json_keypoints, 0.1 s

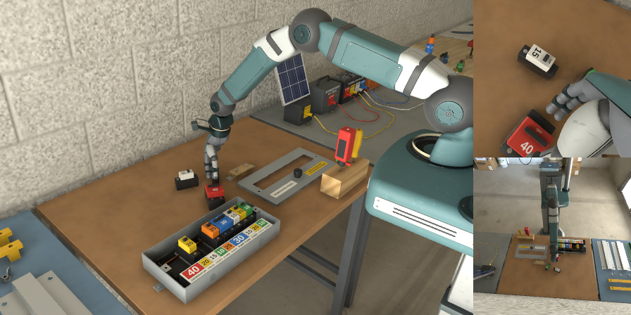R 660 44 893, -37 36 -85, 71 -48 -52, 58, tips 15 10 124, 21 83 125, 4 83 126. Base. Camera -67 855 1588, 53 -68 -50, -78 -62 2
{"arm": {"points": [704.7, 0.6, 995.6, 632.3, 63.0, 913.3, 687.5, 25.7, 873.2], "thumb": [15.3, 10.2, 124.4], "index": [21.3, 82.6, 125.3], "middle": [4.4, 83.4, 125.6]}, "base": [0.0, 0.0, 0.000]}

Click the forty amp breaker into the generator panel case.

{"arm": {"points": [662.6, 0.0, 1003.4, 621.3, 69.1, 906.2, 683.7, 28.3, 882.2], "thumb": [15.3, 9.9, 124.3], "index": [21.3, 82.8, 125.3], "middle": [4.5, 83.6, 125.6]}, "base": [0.1, 0.0, 0.000]}
